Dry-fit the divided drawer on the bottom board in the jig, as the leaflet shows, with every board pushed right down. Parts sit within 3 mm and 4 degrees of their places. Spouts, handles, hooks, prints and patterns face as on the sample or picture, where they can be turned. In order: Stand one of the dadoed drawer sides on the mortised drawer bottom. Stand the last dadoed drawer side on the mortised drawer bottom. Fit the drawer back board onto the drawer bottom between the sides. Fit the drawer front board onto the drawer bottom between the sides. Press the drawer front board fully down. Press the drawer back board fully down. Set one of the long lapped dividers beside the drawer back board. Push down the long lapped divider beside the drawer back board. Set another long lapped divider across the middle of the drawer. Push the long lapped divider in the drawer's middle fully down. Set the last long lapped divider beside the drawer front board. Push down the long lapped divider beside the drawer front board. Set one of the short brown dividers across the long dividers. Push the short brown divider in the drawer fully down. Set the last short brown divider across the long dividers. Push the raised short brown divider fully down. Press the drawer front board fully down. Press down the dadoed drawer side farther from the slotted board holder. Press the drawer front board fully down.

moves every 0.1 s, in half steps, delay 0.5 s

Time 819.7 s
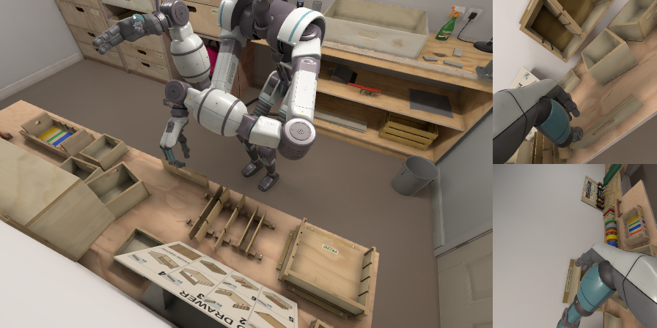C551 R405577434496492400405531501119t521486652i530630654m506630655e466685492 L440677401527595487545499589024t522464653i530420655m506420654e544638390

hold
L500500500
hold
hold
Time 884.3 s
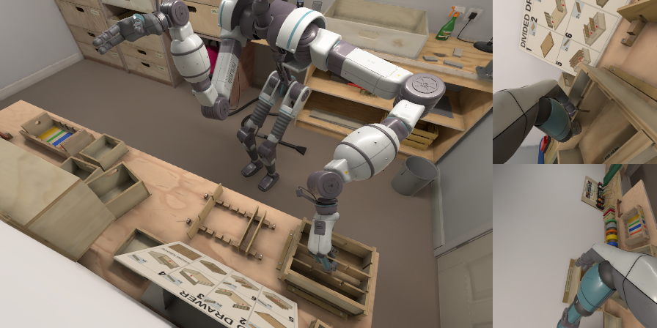C551 R406577434497492400405531501119t521486652i530630654m506630655e466684492 L572690308549582470548503588003t521455653i529431655m506432654e645610414

Lt500503500
Lm500498500
hold
hold
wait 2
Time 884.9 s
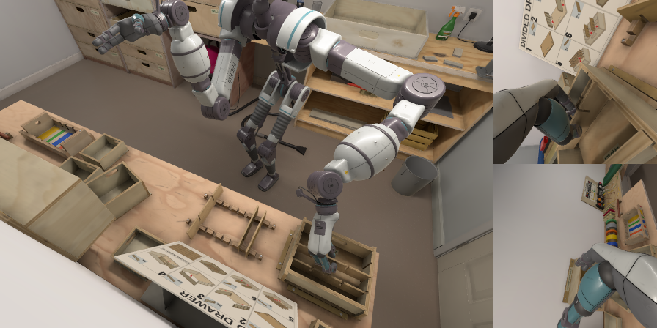C551 R406577434497492400405531501119t521486652i530630654m506630655e466684492 L572690308549582470548503588013t521460653i529426655m506427654e645610414

L500490500
L500472500
L500460500t500497501i501504500m500502501
L500458500t500495501i501506500m500504501
L502468502t500495500i500506500m500504500
L506486504502498498500t500493500i500506500m500506500
L506498504504496498500t500494500i500506500m500505500
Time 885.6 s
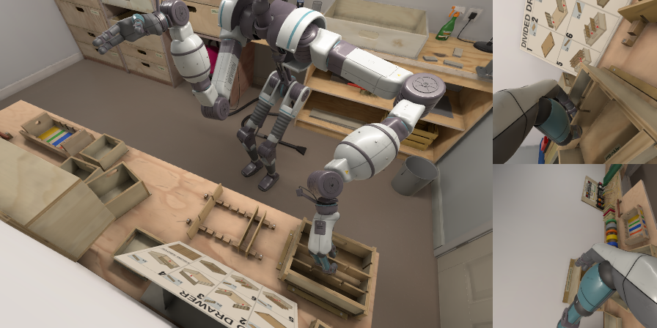C551 R406577434497492400405531501119t521486652i530630654m506630655e466684492 L572689308549582470548503588015t521460653i529425655m506425654e645609414

L506502504504494498500t500494500m500505500
L506506502t500497499i500504499m500502499
L504516502t500493498i499505498m500503499
L502524500t501490497i499507498m500503499
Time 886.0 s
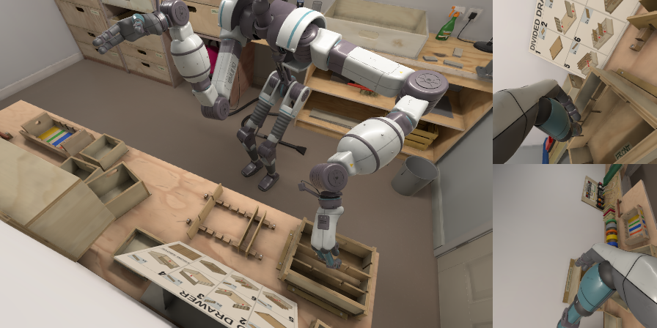C551 R406577434497492400405531501119t521486652i530630654m506630655e466684492 L573681308549582471548503588005t521455654i530430655m506429655e646608415

L500528500t501492498i500507498
L500530500t501497499i500505498m500501500
L502530500
L502524500
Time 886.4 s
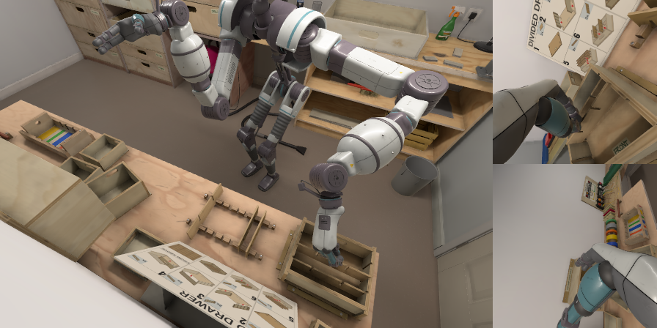C551 R406577434497492400405531501119t521486652i530630654m506630655e466684492 L574682309551582474545500589000t521450654i530435655m506435654e646608415

Li500505499
Li500504499
hold
hold
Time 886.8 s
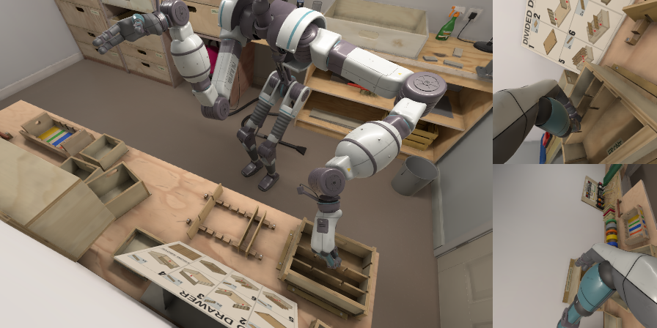C551 R406577434497492400405531501119t521486652i530630654m506630655e466684492 L574687309551582474545501589000t521449653i530435655m506436654e645609414

hold
Lt500497499
hold
hold
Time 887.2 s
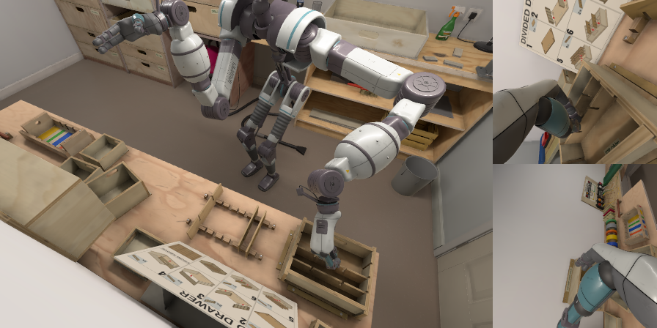C551 R406577435497492400405531501119t521486652i530630654m506630655e466684492 L574689309551582473545501589000t521450653i530435655m506437654e645609414

hold
Li500503499
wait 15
Li501503499
Lt500497498
hold
Li500503499
L500500502
L500482502
L494458504502502500500t501497500
L481434511500508500500i499502499
L459438524500518500500t501498500i500500499m500499500
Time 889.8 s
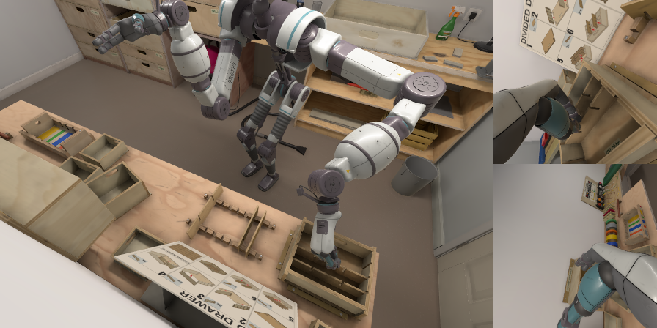C551 R406577435497492400405531501119t521486652i530630654m506630655e466684492 L574689309551582473545501589000t520450652i531435655m506437654e645609414

L434466535500528500500t500503500i500495500m500495500
L420492540500534500500t500509500i500488501m500491500
L416502542500536500500t500511500i500488501m500490500
L414502544500536500500i499494500
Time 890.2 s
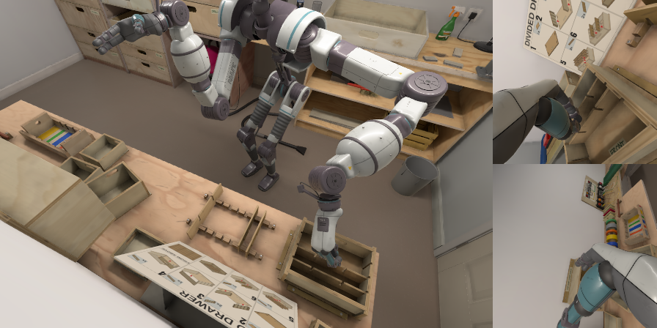C551 R406577434497492400405531501119t521486652i530630654m506630655e466684492 L573683309551582473546500589000t521450653i531436655m506437654e646608415

L414502544500538500500
L416502544500538500500t501501500
L418500544500538500500t501499500i500501499
L416500544502538500500
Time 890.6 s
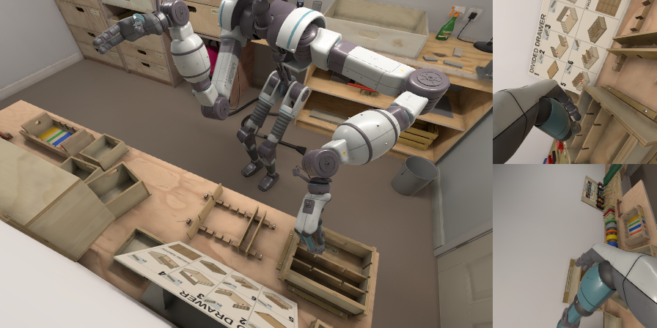C551 R406577434497492400405531501119t521486652i530630654m506630655e466684492 L558676317544582462564501577006t521455653i531427655m506430654e647607416

L416500542502536502500
L416502542500536502500
L418502542500538500500
L416502542500538500500e473510477
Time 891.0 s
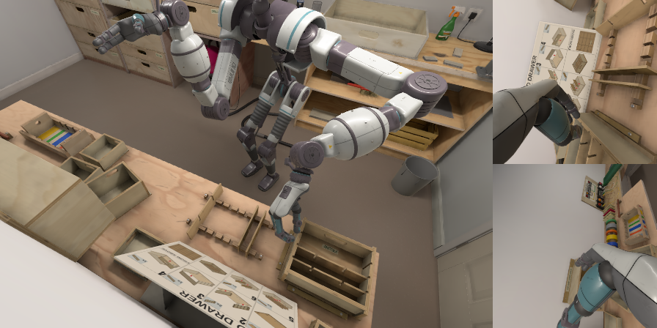C551 R406577434497492400405531501119t521486652i530630654m506630655e466684492 L539676326532581451583500555015t521460653i530424655m506425654e645608414

L416500540500536500500e471512478
L408498543500540502500e461516474
L412502543502540500500
L418500540502538500500
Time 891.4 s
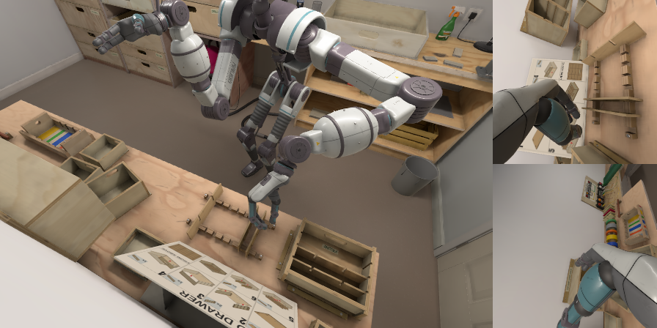C551 R406577434497492400405531501119t521486652i530630654m506630655e466684492 L520676335517581444595500530014t521459653i530425654m506425654e641611411

L418500540500536500500
L418500540500536500500
L416502540502538500500
L422514536502534502500
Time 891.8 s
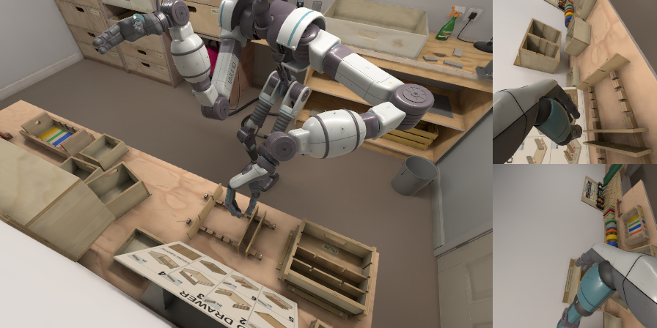C551 R406577434497492400405531501119t521486652i530630654m506630655e466684492 L501676344501581441600500502014t521459653i530425654m506425654e634615406

L436534531500528502500e453516479
L457546522500520500500e465516486
L480544509500510500500
L496536504
